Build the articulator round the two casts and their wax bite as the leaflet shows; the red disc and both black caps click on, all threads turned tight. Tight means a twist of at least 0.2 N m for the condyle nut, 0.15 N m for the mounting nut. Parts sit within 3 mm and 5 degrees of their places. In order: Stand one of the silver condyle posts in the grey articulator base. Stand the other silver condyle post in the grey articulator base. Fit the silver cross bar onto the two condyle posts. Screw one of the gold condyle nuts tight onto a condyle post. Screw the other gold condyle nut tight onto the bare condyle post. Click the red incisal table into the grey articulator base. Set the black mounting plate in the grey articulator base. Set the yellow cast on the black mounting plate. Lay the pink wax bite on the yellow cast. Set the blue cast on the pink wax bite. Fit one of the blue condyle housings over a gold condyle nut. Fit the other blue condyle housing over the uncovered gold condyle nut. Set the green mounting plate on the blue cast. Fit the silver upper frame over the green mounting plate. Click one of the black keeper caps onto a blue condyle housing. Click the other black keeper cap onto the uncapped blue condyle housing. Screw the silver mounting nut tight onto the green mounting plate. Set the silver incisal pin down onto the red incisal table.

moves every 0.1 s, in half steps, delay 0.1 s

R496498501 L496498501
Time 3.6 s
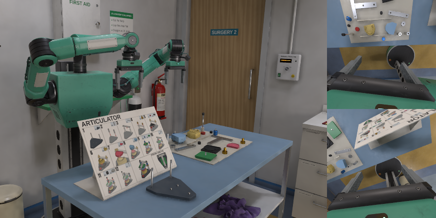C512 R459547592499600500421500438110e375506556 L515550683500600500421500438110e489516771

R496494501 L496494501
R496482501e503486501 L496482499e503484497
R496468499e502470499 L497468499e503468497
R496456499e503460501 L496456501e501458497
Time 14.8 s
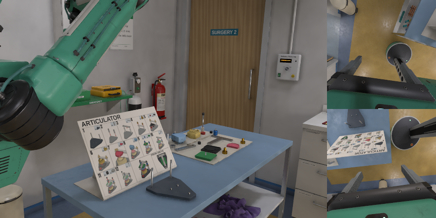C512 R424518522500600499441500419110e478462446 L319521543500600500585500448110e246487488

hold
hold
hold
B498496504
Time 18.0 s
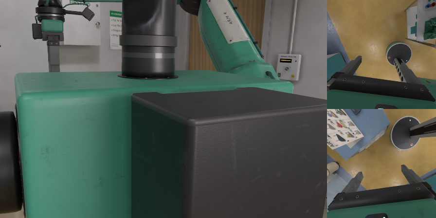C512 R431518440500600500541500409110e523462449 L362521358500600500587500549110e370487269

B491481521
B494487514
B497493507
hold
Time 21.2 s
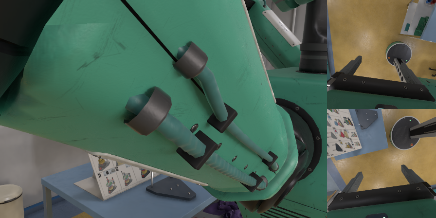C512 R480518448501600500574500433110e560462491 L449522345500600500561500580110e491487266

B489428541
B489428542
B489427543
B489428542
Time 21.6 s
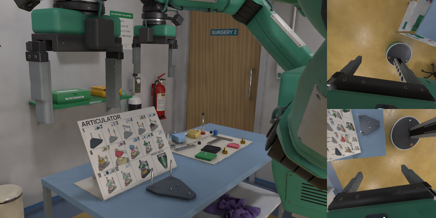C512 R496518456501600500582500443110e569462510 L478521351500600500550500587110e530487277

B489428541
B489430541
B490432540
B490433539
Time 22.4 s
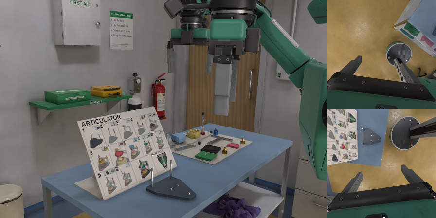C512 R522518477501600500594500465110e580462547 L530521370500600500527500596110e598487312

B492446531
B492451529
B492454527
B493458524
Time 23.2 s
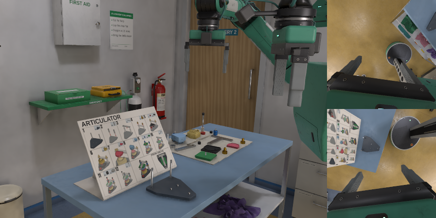C512 R535518494500600500598500480110e582462573 L560521390500600500512500599110e639487344

B497482511
B497487508
B498492504
hold
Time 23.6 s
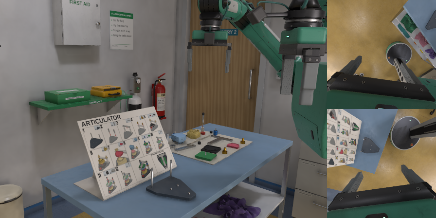C512 R538518497500600500599500483110e582462579 L565521394500600500509500600110e647487352

hold
hold
hold
hold
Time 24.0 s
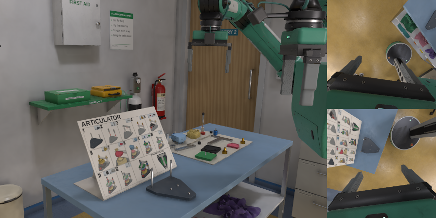C512 R538518497500600500599500483110e582462579 L565522394500600500509500600110e647487353

hold
hold
hold
hold
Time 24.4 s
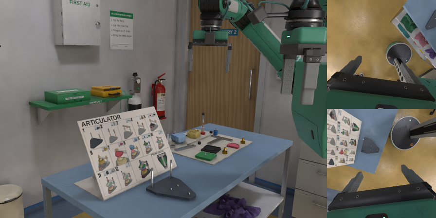C512 R538518498500600500599500483110e582462580 L566521394500600500509500600110e647487353

E493500
E472501
E441502
E408503
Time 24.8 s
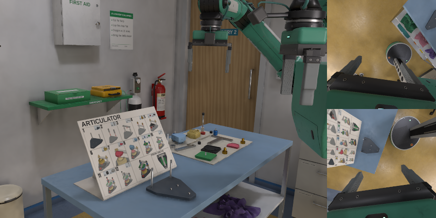C512 R538518497500600500599500483110e582462579 L566521394500600500509500600110e647487353

E381504
E364505
E359505
E368504
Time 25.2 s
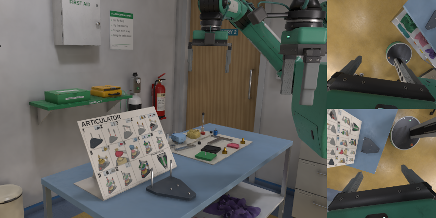C512 R538518498500600500599500483110e582462579 L566521394500600500509500600110e647487353

E389503
R503498503 E420503
E454502
hold
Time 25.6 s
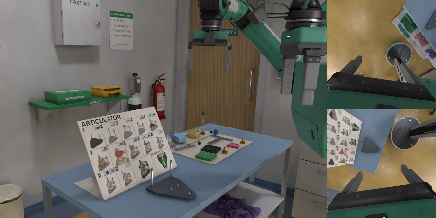C512 R538518498500600500599500483110e582462579 L566521394500600500509500600110e647487353

hold
hold
hold
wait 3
L498506501501500502500
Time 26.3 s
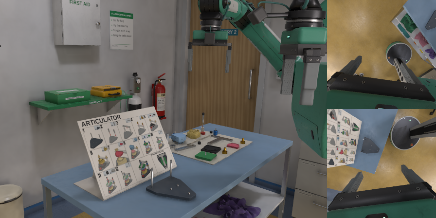C512 R538518498500600500599500483110e582462580 L566521394500600500509500600110e647487353

L486520498502500506500
L473540493504502509500e492522489
L460562489507504513500e488534484
L448580493507504517500e484548477
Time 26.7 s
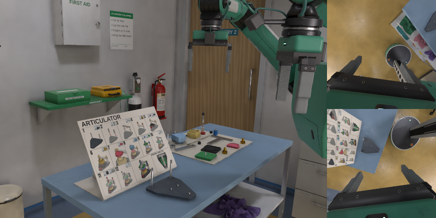C512 R538518498500600500599500483110e582462580 L562526393496600502509498600110e646490351

L437594498508508521500e475558476
L433608509509512526500
L430618523509516530500
L430624543510522532500e462584478
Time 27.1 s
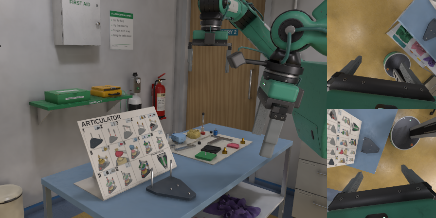C512 R538518498500600500599500483110e582462580 L550544392484598508515494599110e642502346

L435624567512528533500e457588481
L444618590513532535500e452588488
L456606610514536537500e450590492
L470588630517540537500
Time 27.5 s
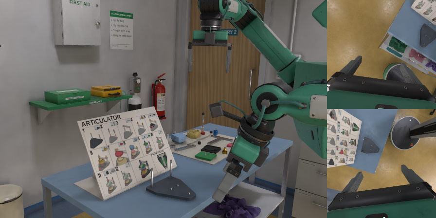C512 R538518498500600500599500483110e582462580 L534576405463590524537491592110e633521342

L489572643520542538500
L508556649521542536500e448572510
L523538646522540534500e449562514
L533522636521538529500e452552515
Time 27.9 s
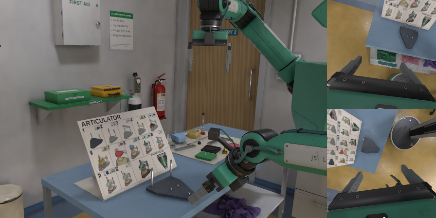C512 R538518498500600500599500483110e582462580 L530593434451573548565494575110e621538343

L539512617520534525500e459542515
L540504597517528520500e465534513
L534500572513522515500e472526513
L527498547510514510500e483520510
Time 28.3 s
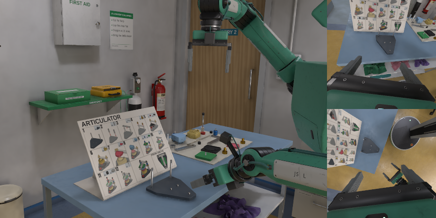C512 R538518498500600500599500483110e582462580 L537597460454555570583498556110e612548346

L514498522e491508504
L506498508501502502500
hold
hold
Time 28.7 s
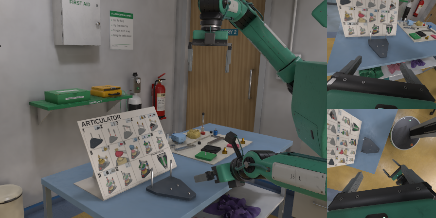C512 R538518498500600500599500483110e582462579 L540597466456550575587500550110e610550347

hold
hold
L505496504
hold
hold
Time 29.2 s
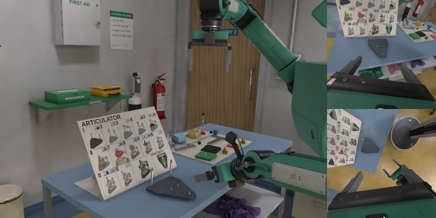C512 R538518498500600500599500483110e582462579 L541597466457550575587500550110e610550347

hold
R506498525500500500460
R506500550500500500460
R508520576500500500460
R508542590500500500460
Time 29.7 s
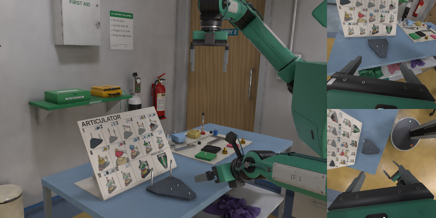C512 R538518502500600500599500483084e583462584 L541597466457550575587500550110e610550347

R504554595500500500469e513522579
R503556594e515522576
R501554590e514528574
R499554592500500500500e514534574
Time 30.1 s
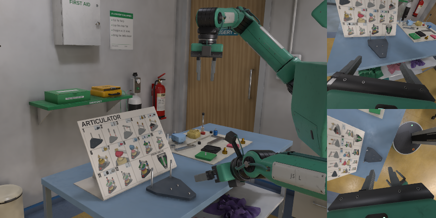C512 R539529523500600500599500483038e586466602 L541597466457550575587500550110e610550347

R496554594e515536573
R493554593e516538567
R492556592e515540563
R489558591e517542562
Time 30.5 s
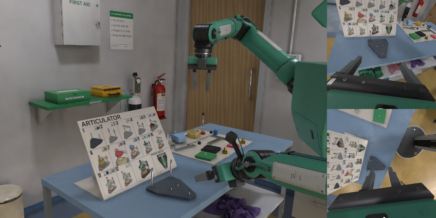C512 R537542542500600500599500483038e590474618 L541597466457550575587500550110e610550347

R486556591e518542556
R484556590e517542552
R481554590e517542547
R478554590e516542543
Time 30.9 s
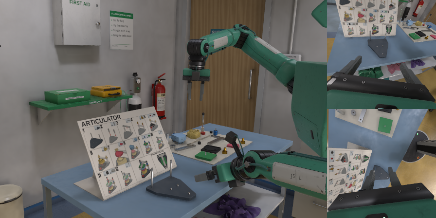C512 R534555562500600500599500483038e594483631 L541597466457550575587500550110e610550347

R475556589e514542537
R474556587e512546533
R473556586e507562537
R470556585e503562532
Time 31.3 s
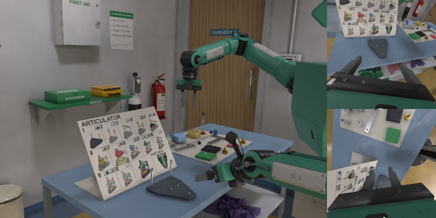C512 R528567582501600500599499483038e598493640 L541597466457550575587500550110e610550347

R466556583e502546520
R463556583e499536513
R462554581e493534507
R461554580e487532502
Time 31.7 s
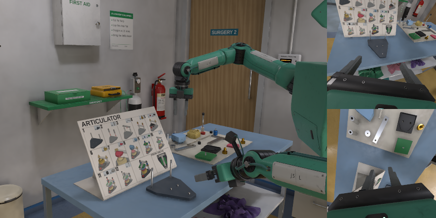C512 R520580601501600500599499483038e599504646 L541597466457550575587500550110e610550347

R457554577e480532497
R454554577e475534493
R451554577e472534488
R450552575
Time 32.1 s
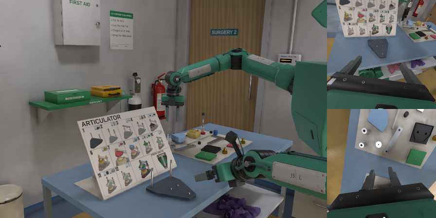C512 R512591616501600500599499483038e596512646 L541596466457550575587500550110e610550347

R451552569
R455548561 L503498500
R467544543
R479536525
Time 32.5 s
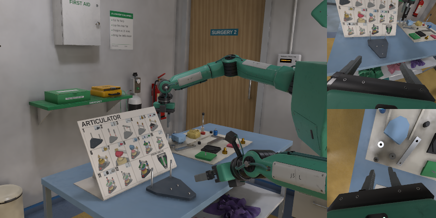C512 R500605634501600500599499483038e588520642 L541597466457550575587500550110e610550347

R491518511
hold
hold
hold
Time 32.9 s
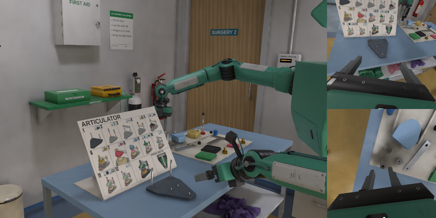C512 R497610638501600500599499483038e585524640 L541597467457550575587500550110e610550347

hold
R503498498
R503496498
hold
hold
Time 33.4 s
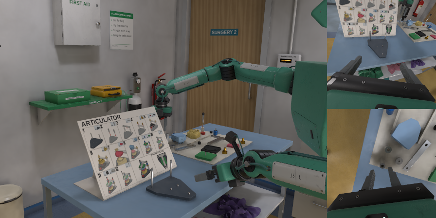C512 R497610638500600500599500483038e585524640 L541597466457550575587500550110e610550347

hold
R507518500
R511538502
R510542503
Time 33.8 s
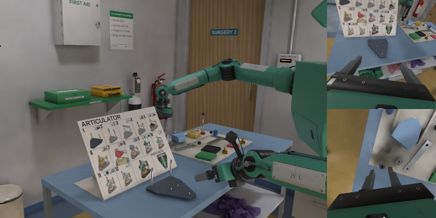C512 R498613638501600500599499483038e585525641 L541597466457550575587500550110e610550347

R504538502500500503500
R503534500
R503530500
R502516499500500500500
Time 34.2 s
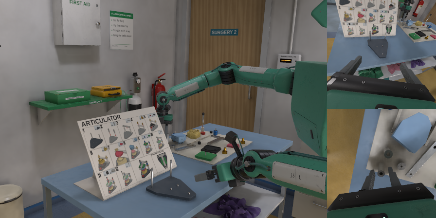C512 R499622638500600500599500483038e585529641 L541596466457550575587500550110e610550347

hold
R502498499
R502498499500500500462
hold
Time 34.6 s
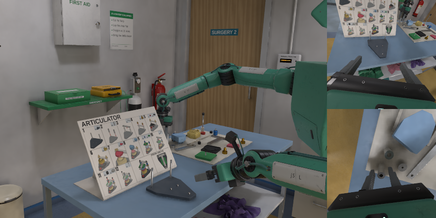C512 R498623638500600500599500483038e584531640 L541596466457550575587500550110e610550347

hold
R503498500
hold
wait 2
R507470495e503480500
